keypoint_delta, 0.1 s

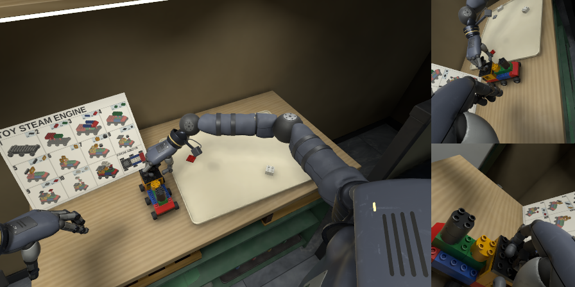R -190 730 570, -18 98 -9, -87 -20 -45, 17, tips 17 24 106, 17 68 107, 6 43 74, -10 41 66, -21 39 59. L -322 562 236, 0 100 0, -53 0 -85, 96, tips 15 12 123, 21 -106 124, 4 -106 125, -13 -107 122, -28 -104 102. Base. Camera 818, 1 71 71, 100 -2 0

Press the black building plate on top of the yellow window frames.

R497500500511500505503501500t500500500i498503506m500500500l501500500 L498501503500501499500501499 B500500500
